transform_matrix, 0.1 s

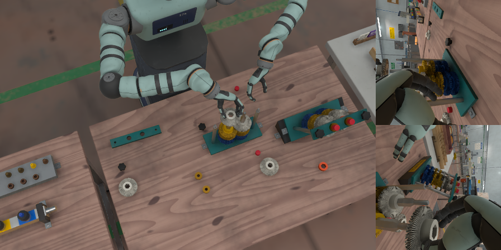R 604 36 242, 59 -6 -81, 19 98 7, 31, tips 13 21 105, 18 63 105, 3 67 105. L 517 215 113, 58 8 -81, -22 97 -7, 51, tips 13 -8 105, 18 -72 105, 3 -71 105. Base. Camera 1094 -308 1525, -37 13 -92, 37 93 -1
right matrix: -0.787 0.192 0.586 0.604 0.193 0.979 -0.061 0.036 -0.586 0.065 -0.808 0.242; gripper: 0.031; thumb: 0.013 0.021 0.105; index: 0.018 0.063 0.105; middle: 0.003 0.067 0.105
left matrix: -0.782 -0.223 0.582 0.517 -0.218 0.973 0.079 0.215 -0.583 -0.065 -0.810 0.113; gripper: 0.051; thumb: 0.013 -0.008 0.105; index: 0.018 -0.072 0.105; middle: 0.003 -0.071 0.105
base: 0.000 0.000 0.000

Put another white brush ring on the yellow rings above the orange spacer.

right matrix: -0.783 0.217 0.584 0.604 0.210 0.974 -0.080 0.036 -0.586 0.060 -0.808 0.237; gripper: 0.016; thumb: 0.015 0.034 0.102; index: 0.017 0.048 0.102; middle: 0.003 0.066 0.105
left matrix: -0.782 -0.223 0.582 0.517 -0.218 0.973 0.081 0.215 -0.584 -0.063 -0.809 0.113; thumb: 0.013 -0.008 0.104; middle: 0.003 -0.072 0.105
